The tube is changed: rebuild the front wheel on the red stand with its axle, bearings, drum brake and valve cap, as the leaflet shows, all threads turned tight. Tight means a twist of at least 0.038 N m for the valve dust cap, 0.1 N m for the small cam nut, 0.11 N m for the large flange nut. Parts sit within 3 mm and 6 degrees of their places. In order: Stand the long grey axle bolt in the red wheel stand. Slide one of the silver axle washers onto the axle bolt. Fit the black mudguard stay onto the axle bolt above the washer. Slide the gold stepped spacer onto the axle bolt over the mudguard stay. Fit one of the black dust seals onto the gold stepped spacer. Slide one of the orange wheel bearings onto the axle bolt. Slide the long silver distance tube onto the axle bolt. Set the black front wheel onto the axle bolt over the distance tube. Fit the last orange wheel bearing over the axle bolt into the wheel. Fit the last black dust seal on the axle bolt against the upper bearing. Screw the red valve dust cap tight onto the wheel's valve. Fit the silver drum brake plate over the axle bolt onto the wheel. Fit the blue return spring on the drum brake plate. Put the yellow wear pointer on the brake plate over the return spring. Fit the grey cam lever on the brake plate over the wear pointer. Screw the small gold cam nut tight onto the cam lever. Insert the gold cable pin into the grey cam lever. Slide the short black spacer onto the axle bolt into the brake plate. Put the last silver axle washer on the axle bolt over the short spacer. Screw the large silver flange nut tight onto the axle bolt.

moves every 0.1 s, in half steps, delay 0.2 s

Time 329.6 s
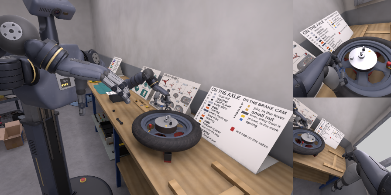C520 R474538346525597507593474527096t515489624i521603625m504605626r487605622l472603603e374526299 L528590461493595470404502527006t518469607i518440609m506456565r490458558l479458552e460582532

L530510406498508500500
L520522432
L512522460
L506514482
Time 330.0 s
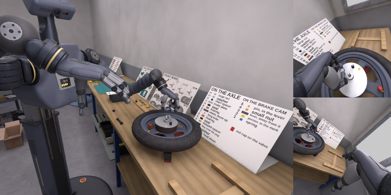C520 R474538346525597507593474527096t515489624i521603625m504605626r487605622l472603603e374526299 L535590438491595470407502535006t518469607i518440609m506456565r490458558l479458552e470583515

Lt499499499i501505498
Li501504498m500500501r500501501l500501501
Lm500500502l500501502
Lr500501502
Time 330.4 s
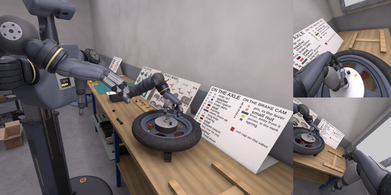C520 R474538346525597507593474528096t515489624i521603625m504605626r487605622l472603603e374526299 L536592435491595470406502535006t518469607i518440609m506456565r490458558l479458552e471584513

Lm500500502
hold
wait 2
L494504490
L490508480
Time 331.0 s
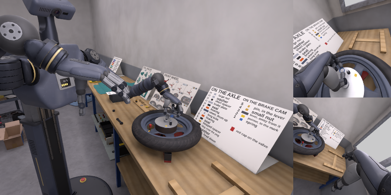C520 R474538346525597507593474527096t515489624i521603625m504605626r487605622l472603603e374526299 L536592435491595470406503535006t517469607i518440609m506456568r490459560l478459554e470584513

L492508482
L496508490
L498508496
L498510500
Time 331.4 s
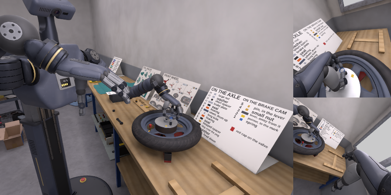C520 R474538346525597507593474527096t515489624i521603625m504605626r487605622l472603603e374526299 L534594432491595470406503535006t517469607i518440609m506456568r490459560l478459554e470585511

L500510500
L500510500
L500514500
L500520500
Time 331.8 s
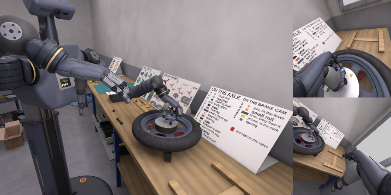C520 R474538346525597507593474527096t515489624i521603625m504605626r487605622l472603603e374526299 L534596431491595469406503535006t517469607i518440609m506456568r490459560l478459554e469586511

L500520500
L500518500
L500516500
L498512500
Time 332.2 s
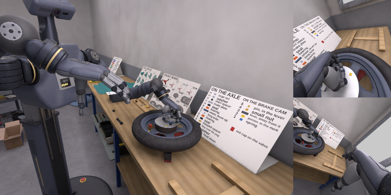C520 R474538346525597507593474527096t515489624i521603625m504605626r487605622l472603603e374526299 L534601431491595470406503535006t517469607i518440609m506456568r490459560l478459554e468587511

L500506500
L500502500
hold
hold
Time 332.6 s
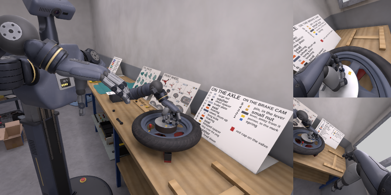C520 R474538346525597507593474527096t515489624i521603625m504605626r487605622l472603603e374526299 L534602431491595470406503535006t517469606i518439609m506456568r490459560l478459554e467588511

Lt500500499i500502499
Lt500500501i500501500
Lt500502500i500499500
Lt500503501i500497500
Lt500504500i500496499
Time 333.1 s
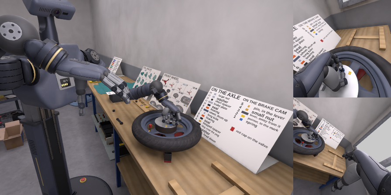C520 R474538346525597507593474527096t515489624i521603625m504605626r487605622l472603603e374526299 L534602431491595470406503535008t518470607i518439609m506456568r490459560l478459554e467588511

Lt499507500i499492499m500500502r500500502l500500501
Lt499507500i499494499m500501504l500501503
Lt499506500i499497499m500501504r500500503l501502503
Lm500500504l501501503
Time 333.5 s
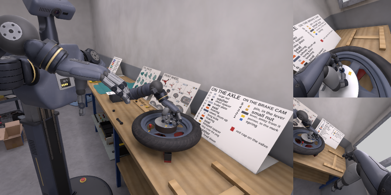C520 R474538346525597507593474527096t515489624i521603625m504605626r487605622l472603603e374526299 L534602431491595470406502535018t517476606i518431608m506456570r490459561l478460556e467588511

Lr500500502
Lr500500502l500500502
Lt499500500
Lr500501501
L500490502t499499500r500501501
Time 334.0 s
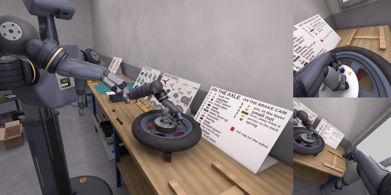C520 R474538346525597507593474527096t515489624i521603625m504605626r487605622l472603603e374526299 L534602431491595470406502535020t517479606i517431607m506456574r490459565l479461559e467588511

L502472504
L504448516500502500500t500500501
L506432532502504500500t501498500i501503499m500500499r500500499l500500499
L502444558504516498500t501497500i500501500m500500501r500500501l501500500
L488478588506536496500t501498500i500501500m500501500r499500500
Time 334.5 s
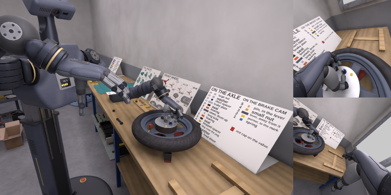C520 R474538346525597507593474527096t515489624i521603625m504605626r487605622l472603603e374526299 L535594434491595470407502536019t516478606i517431607m506456574r490460566l479461560e470584513

L478506608508550496500t500496499i500503499m500500498r500499498l500499498e468476588
L472520612508554496500t500499500i500501500m500499500r500499500l500499500
L470526610506554494500i500499501m500500501r500500501l500500501
L472526608506554494500
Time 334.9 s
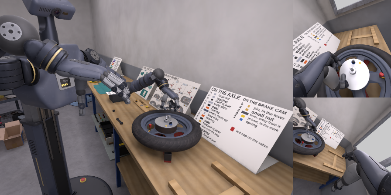C520 R474538346525597507593474528096t515489624i521603625m504605626r487605622l472603603e374526299 L532591453487597478421503561014t517474606i518434607m506457573r490459565l479461558e465578531

L472524610506556494500
L470524610506556492500
L470526610504554490500
L470526610504554492500
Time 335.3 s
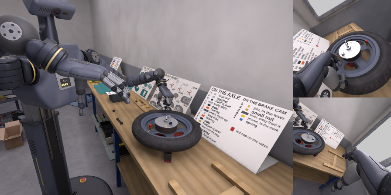C520 R474538346525597507593474527096t515489624i521603625m504605626r487605622l472603603e374526299 L525596478485598489452503588015t517474606i517432608m506457574r490460566l479461560e457571545

L468528612504554492500e476480528
L468532614502554492500
L468536616502554492500
L468538618500550492500
